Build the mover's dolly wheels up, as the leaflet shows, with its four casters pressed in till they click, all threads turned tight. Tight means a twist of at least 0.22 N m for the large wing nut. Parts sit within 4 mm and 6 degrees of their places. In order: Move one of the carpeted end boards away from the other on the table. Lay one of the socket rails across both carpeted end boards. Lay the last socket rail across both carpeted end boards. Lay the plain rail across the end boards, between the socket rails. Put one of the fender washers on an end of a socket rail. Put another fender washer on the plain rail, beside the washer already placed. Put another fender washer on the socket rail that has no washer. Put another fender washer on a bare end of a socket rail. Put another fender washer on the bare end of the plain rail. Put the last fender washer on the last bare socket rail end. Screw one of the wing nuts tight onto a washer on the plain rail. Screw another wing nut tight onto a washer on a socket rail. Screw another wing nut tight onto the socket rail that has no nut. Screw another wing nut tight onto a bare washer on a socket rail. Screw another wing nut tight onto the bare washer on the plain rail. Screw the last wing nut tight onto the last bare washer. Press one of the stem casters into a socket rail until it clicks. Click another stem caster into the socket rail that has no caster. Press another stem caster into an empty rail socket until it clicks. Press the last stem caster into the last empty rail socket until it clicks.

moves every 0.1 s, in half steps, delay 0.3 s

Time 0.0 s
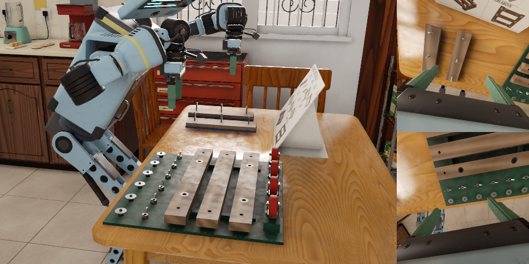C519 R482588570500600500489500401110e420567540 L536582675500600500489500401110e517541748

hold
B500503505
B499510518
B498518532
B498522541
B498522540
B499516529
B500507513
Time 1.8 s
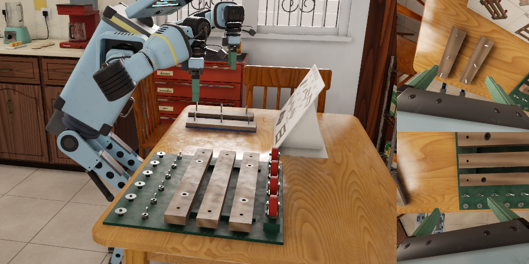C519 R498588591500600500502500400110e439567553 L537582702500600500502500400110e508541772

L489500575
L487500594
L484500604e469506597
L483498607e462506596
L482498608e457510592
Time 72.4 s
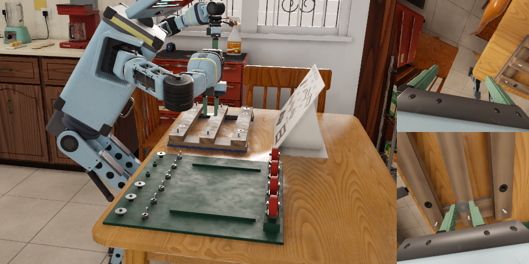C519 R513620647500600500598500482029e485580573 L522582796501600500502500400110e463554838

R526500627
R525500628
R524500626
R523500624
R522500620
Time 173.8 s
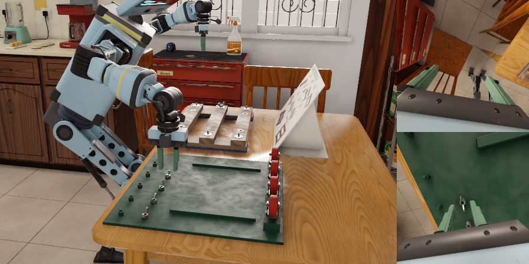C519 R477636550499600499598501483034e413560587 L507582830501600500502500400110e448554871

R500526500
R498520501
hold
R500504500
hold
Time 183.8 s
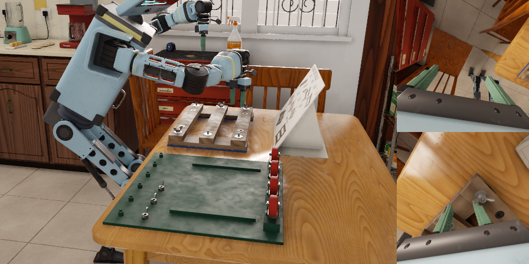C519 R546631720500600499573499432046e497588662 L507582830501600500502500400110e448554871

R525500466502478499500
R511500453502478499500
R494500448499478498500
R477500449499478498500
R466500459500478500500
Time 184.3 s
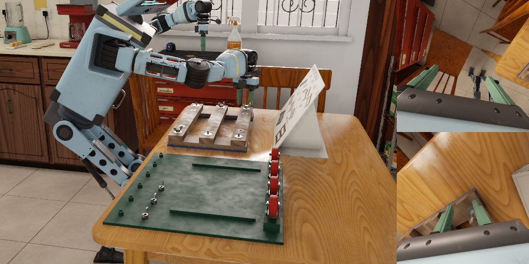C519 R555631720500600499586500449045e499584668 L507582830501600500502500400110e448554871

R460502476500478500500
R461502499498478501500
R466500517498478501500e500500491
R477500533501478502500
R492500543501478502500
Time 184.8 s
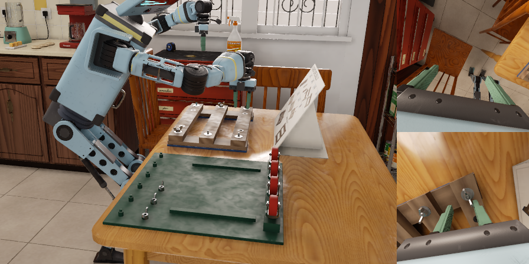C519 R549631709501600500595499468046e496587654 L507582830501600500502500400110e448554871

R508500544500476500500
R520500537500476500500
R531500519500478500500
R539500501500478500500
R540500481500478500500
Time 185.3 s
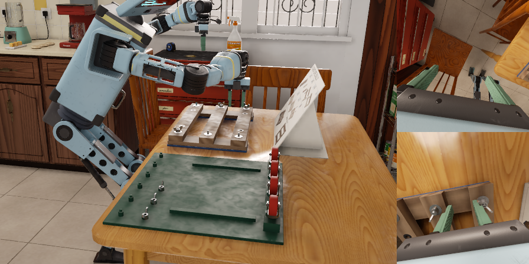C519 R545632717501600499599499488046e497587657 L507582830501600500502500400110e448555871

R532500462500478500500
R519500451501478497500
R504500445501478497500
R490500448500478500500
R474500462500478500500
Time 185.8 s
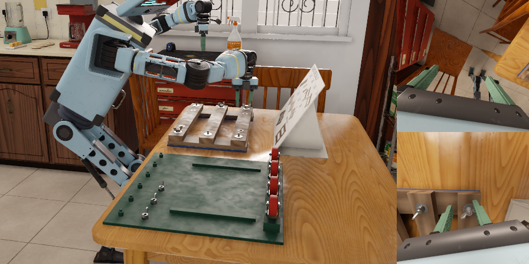C519 R553632716500600499600500509045e499584662 L507582830501600500502500400110e448555871

R465502483500478500500
R462502501498478501500e493500474
R465500519498478501500
R474500532500478500500
R488502541501478502500
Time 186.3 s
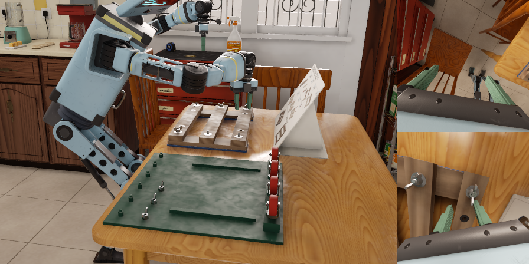C519 R550632705501600500595499530046e496585650 L507582830501600500502500400110e448555871

R503500544500476500500
R521500534500476500500
R535500517500478500500
R542500502500478500500
R545500482502478499500
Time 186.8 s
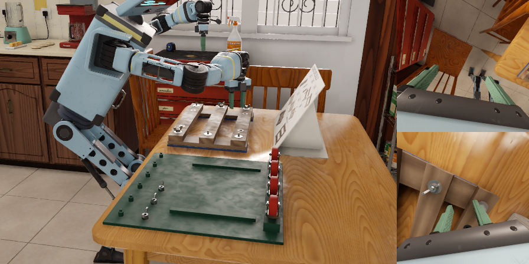C519 R545632713501600499587500549045e497585653 L507582830501600500502500400110e448554871

R541500466502478499500
R531500453500478500500
R514500451499478498500
R494500455499478498500
R487500468500484500500
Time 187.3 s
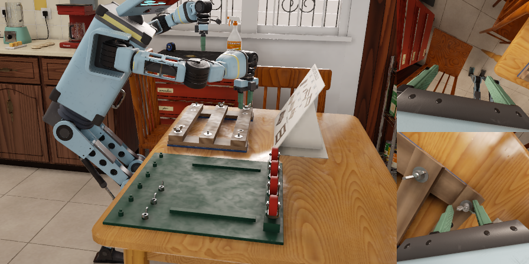C519 R555632712500600500575500566046e498582660 L507582830501600500502500400110e448554871

R493502483500492500500
hold
hold
hold
R481500499500492500500
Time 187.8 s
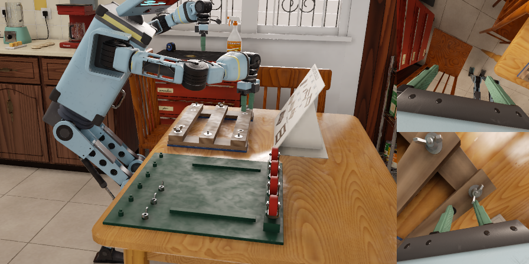C519 R555632702501600500563500577046e497582652 L507582830501600500502500400110e448554871

R465500499500482500500
R458500511500476500500
R465500524498476501500e500496496
R476500536498478501500
R493500541500478500500
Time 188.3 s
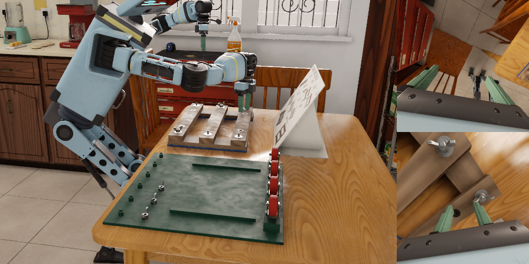C519 R551632702501600500556500583046e496583649 L507582830501600500502500400110e448554871

R515500535501476502500
R532500528501476502500
R545500516502478499500
R553500501502478499500
R551500481500478500500
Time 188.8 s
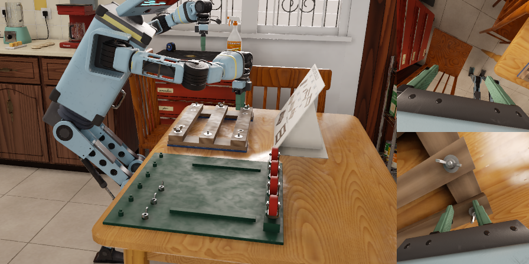C519 R549632710500600499538501593045e497582653 L507582830501600500502500400110e448555871

R538500474499480498500
R506502499499488498500
R479500525
R474500528
R484500513500500500500
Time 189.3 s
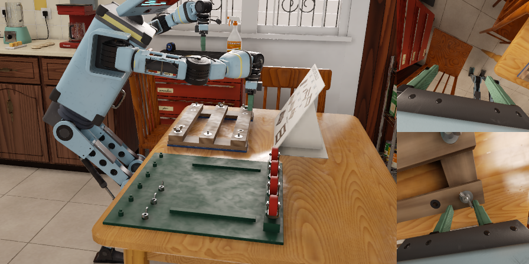C519 R560632709500600499519501598046e499579662 L507582830501600500502500400110e448554871

hold
hold
hold
hold
R497500499
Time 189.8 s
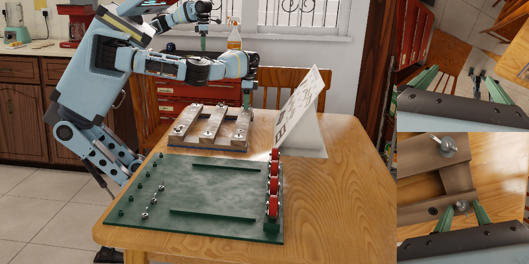C519 R556632713501600499518501598046e499580662 L507582830501600500502500400110e448555871

R496500500500500500462
hold
hold
hold
hold
hold
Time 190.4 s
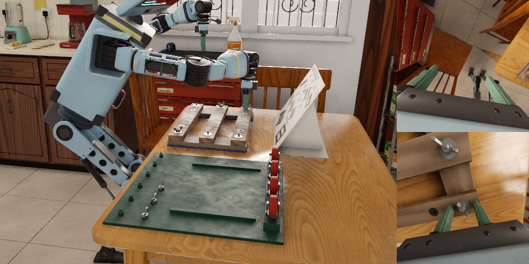C519 R555632713501600499518501598046e499581661 L507582830501600500502500400110e448555871

hold
R500500500
R500500500502506499500
R500500500500534500500
R500500500500568500500
R500502500500592500500e501500502
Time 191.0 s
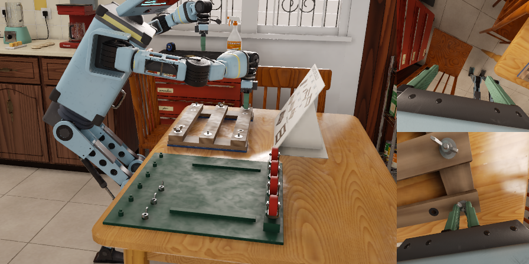C519 R555632713500600499518501598016e499581661 L507582830501600500502500400110e448555871

R500502500500606500500
R499502498500612500500
R499502498500612500500
R499502498500612500500
R499502498500612500500
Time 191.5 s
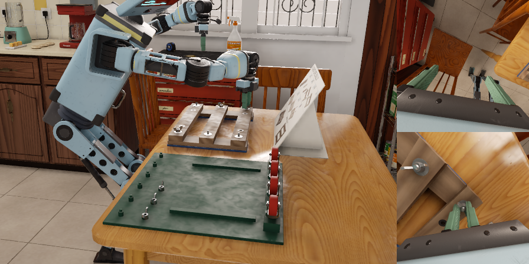C519 R555632713501600499574500568015e499581661 L507582830501600500502500400110e448554871

R496502497500612500500e496510497
R496502497500612500500
R496502497501606502500
R496502497501598502500
R495502498499588503500
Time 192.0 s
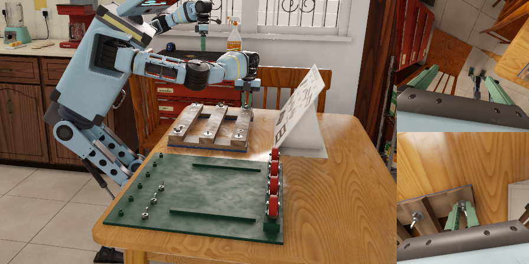C519 R556632713501600499596499471016e498584662 L507582830500600500502500400110e448554871

R495502498499580503500e498504501
R496502500501570502500
R496502500501560502500
R496502500500544500500
R500500500500488500500
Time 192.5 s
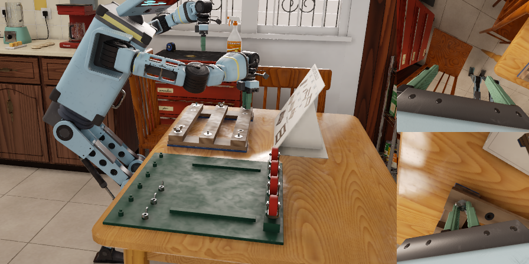C519 R556632713501600499541499409016e498587663 L507582830500600500502500400110e448554871

hold
hold
hold
hold
R500500500500500500518
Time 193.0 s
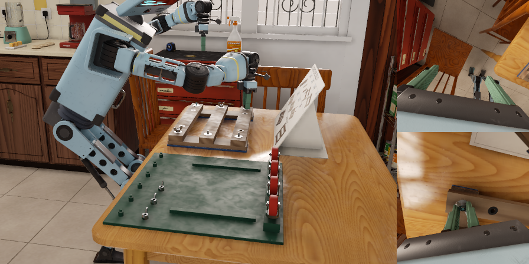C519 R556632713501600499525499403016e498587663 L507582830501600500502500400110e448554871

hold
hold
hold
hold
hold
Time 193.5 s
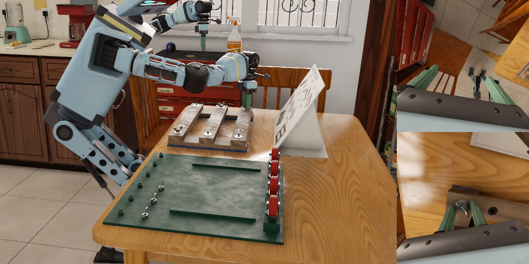C519 R556632713501600499525499403034e498587663 L507582830501600500502500400110e448554871

R500488500
R500474500
R498456496
R494444489500498500500
R485446469500494500500
R477460446500490500500e493480433
R465478416500486500500e484470397
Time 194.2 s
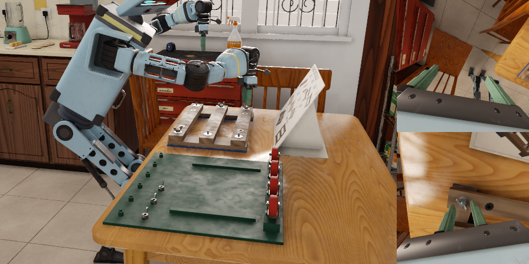C519 R555626713501600499526499403034e498585663 L507582830501600500502500400110e448554871

R457490396500482500500e470476379
R449500386501480502500e457496380
R447504383499478503500e448504389
R446504381499478503500
R448504380501478502500
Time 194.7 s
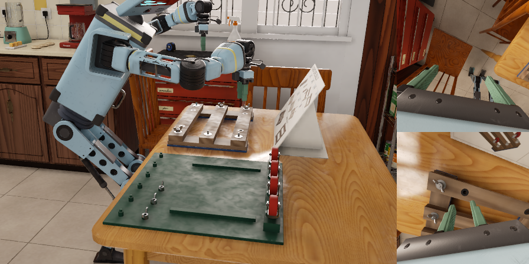C519 R547618693502600500537499407034e495579642 L507582830501600500502500400110e448554871

R449504382501480502500
R448506380498480501500
R447504383498478501500
R447504383500478500500e412480427
R447502383501480502500
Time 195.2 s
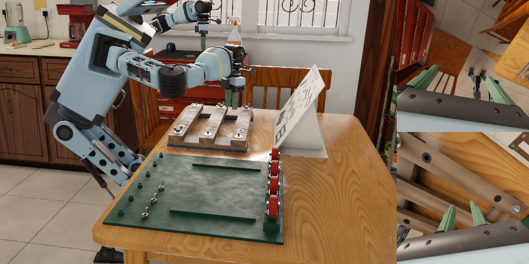C519 R533619662501600500555500416034e478580614 L507582830501600500502500400110e448554871

R447502383500480500500
R447504383498480501500
R450504384498480501500
R450504384501480502500
R449502382500478500500
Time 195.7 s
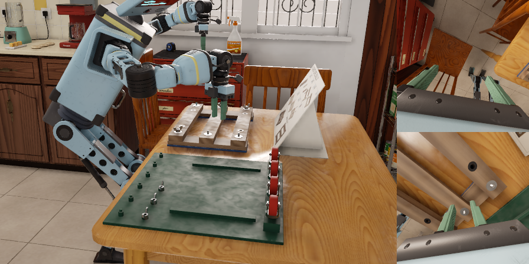C519 R518620630501600500570499429034e453576595 L507582830501600500502500400110e448554871

R447502383498478501500
R448504385498480501500
R450504384500480500500
R448504385500478500500
R447502383500478500500
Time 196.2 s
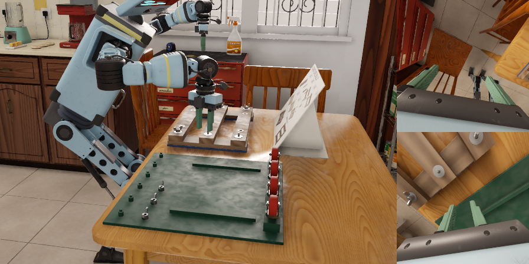C519 R504621599500600500583500444034e430569587 L507582830501600500502500400110e448554871

R448502385500480500500
R450504384498480501500
R450504384498478501500
R450504384499478498500
R449506386499480498500
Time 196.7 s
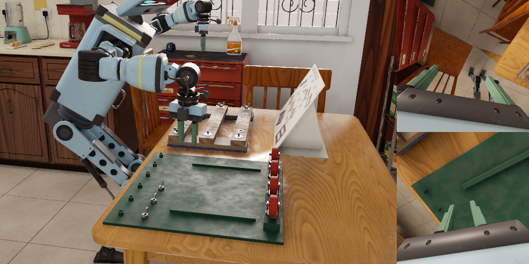C519 R490622567499600500592501460034e417562586 L507582830501600500502500400110e448554871

R452516396498480501500
R461528412498480501500
R475546438498486501500
R486556462
R495550482
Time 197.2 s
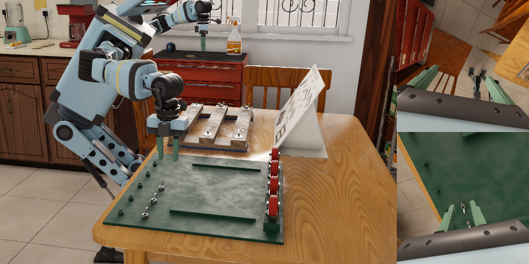C519 R477624537499600500598501479034e418562586 L507582830501600500502500400110e448554871

R499534494
R499516498
hold
hold
hold
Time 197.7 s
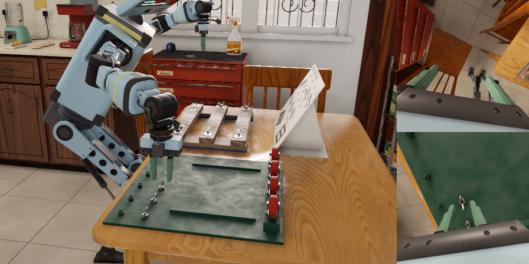C519 R474635530499600499598501483034e424567587 L507582830501600500502500400110e448554871

hold
R501508502
R501518502
R501526502
R498530501
R498528501
R498520501
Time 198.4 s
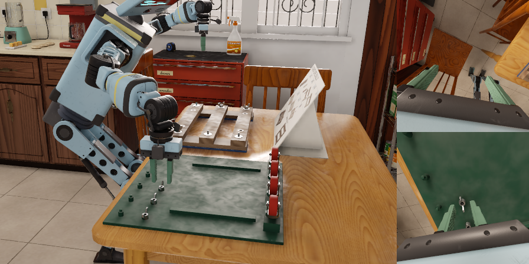C519 R474637530499600499598501483034e424567587 L507582830501600500502500400110e448554871

R500510500
hold
hold
R500500500500500500475
hold
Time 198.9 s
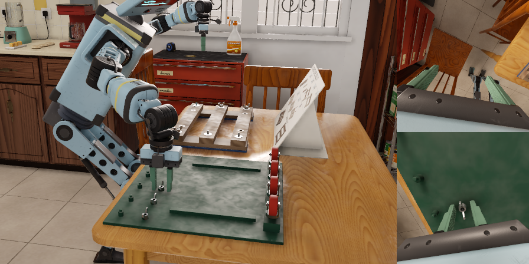C519 R474643530499600499599501483034e425569587 L507582830501600500502500400110e448554871

hold
hold
hold
hold
R497488499
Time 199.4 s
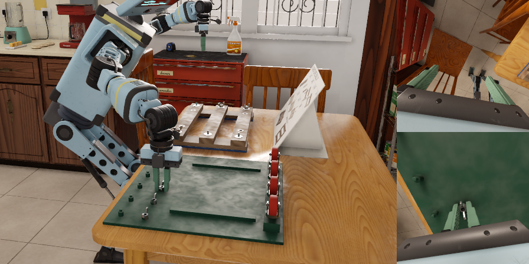C519 R474643530499600499599501483017e425569587 L507582830501600500502500400110e448554871

R498474501
R499448503
R501428506
R503420521
R505428543e458480498
R508448569500496500500e450480500
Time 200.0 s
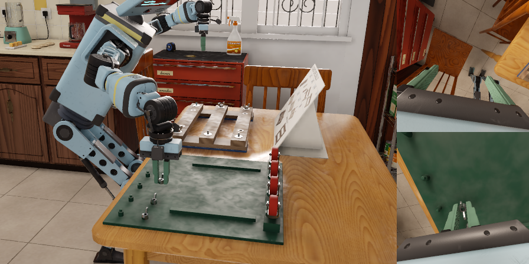C519 R473635531499600499599501483017e423567587 L507582830501600500502500400110e448554871

R512470592502494499500e447472504
R513488611502494499500e455470504
R518496625502494499500e460480506
R518500629501494502500
R518502629503494501500
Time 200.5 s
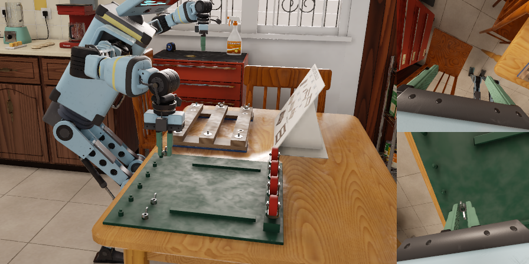C519 R476621547499600499599500485017e411560587 L507582830501600500502500400110e448554871

R518502629503494501500
R518502629502494499500
R519502631500494500500
R518502629503494501500
R519502631503494501500e539526492
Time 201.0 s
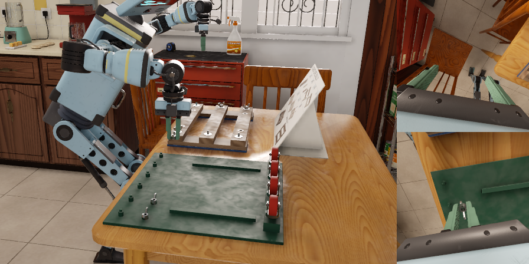C519 R480621582500600499600500491017e404556588 L507582830501600500502500400110e448554871

R520502628503494501500
R518502629501494502500
R518502629500494500500
R518502629502494499500
R518500629502494499500
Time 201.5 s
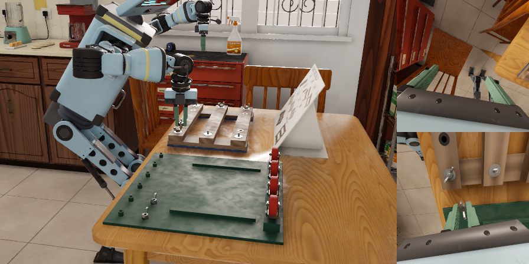C519 R485621616500600499600500496017e413560587 L507582830501600500502500400110e448555871

R518500629501494502500e619554526
R518500629501494502500e629550543
R518502629500494500500
R516502628500494500500
R516500628502494499500e620532585
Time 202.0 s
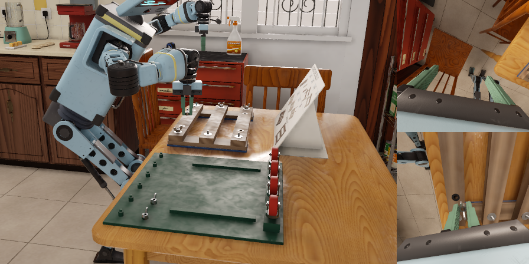C519 R490621651500600499600500502017e440573590 L507582830501600500502500400110e448554871

R517500630502494499500e614502591
R515500631500494500500e607480596
R516500628500494500500e594484606
R515498627502494499500e580480609
R513500623502494499500e568478611
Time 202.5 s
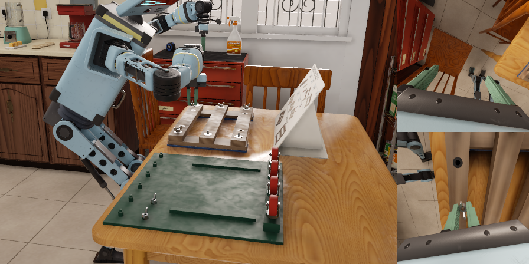C519 R495621686500600499600500507017e473582610 L507582830500600500502500400110e448554871

R510500609502494499500e550486600
R508500589
R506500561503498501500
R504500537
R502500517502498499500
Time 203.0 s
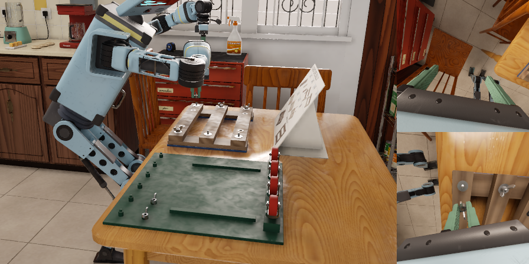C519 R498621717500600499599500513017e494577639 L507582830501600500502500400110e448554871

hold
hold
hold
hold
hold
hold
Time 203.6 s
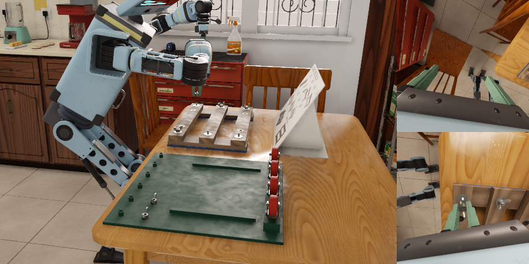C519 R499621724501600500599499514017e497577648 L507582830501600500502500400110e448554871

R500508500
R500520500
R500532500
R500538500499504503500
R500530500499514503500
R500516500500526500500
R500506500501532497500
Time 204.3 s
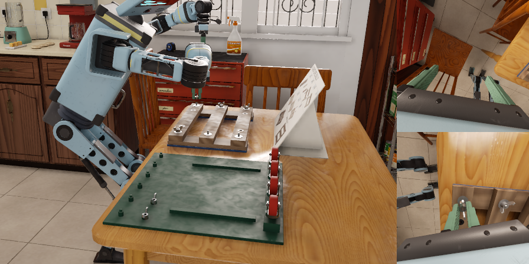C519 R499626724500600500599500514017e496579648 L507582830501600500502500400110e448554871

R500506500500532500500
R500504500500528500500
R500504500500520500500
R500502500500510500500
hold
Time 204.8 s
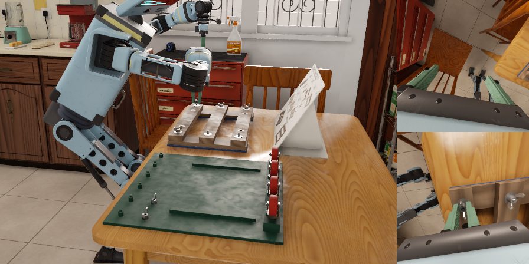C519 R499630724500600500599500489017e496583648 L507582830501600500502500400110e448554871

hold
R500502500
R500506500
R500508500
R500508500500504500500
R500506500500520500500
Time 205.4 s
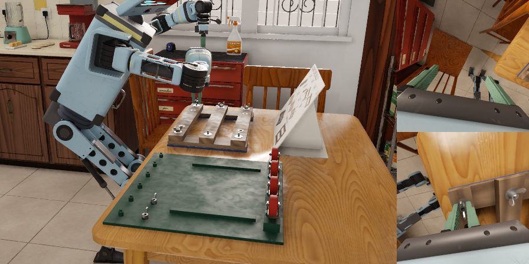C519 R499631724500600500598500482017e496584648 L507582830501600500502500400110e448554871

R500504500500540500500e500500500
R500504500500566500500
R500504500500582500500
R500504500500582500500
R500504500500572500500
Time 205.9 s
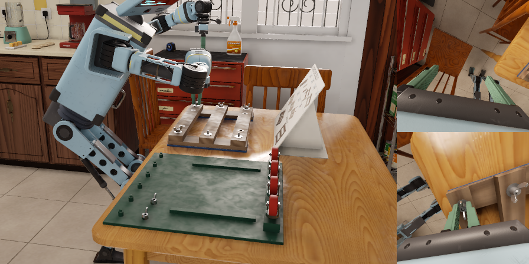C519 R499632724500600500595500468017e496584648 L507582830501600500502500400110e448554871

R498504501500544500500
hold
R498504501500504500500
hold
hold
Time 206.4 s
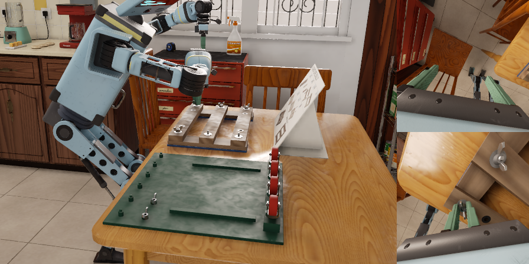C519 R499632724500600500558500419017e495587648 L507582830501600500502500400110e448554871

R500500500
hold
hold
hold
R500500500500500500529
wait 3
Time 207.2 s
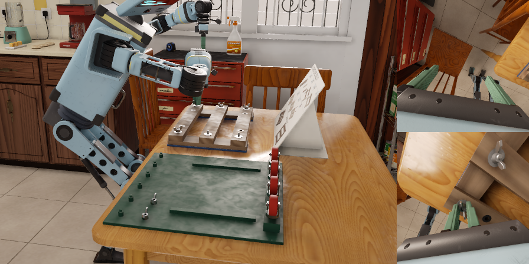C519 R499632724500600500557500418017e495587648 L507582830501600500502500400110e448554871

hold
R514498501
R532496501
R542496498500492500500
R543498490500482500500
